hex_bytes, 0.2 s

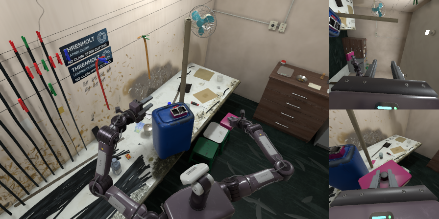R 513 1150 1111, -24 49 84, 96 0 28, 20. L -66 722 812, 65 0 76, 0 -100 0, 40. Base. Camera 1706, 1 69 72, 100 -1 0

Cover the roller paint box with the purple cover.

91A64587B763804855FFF800800800800800800A2E800800800
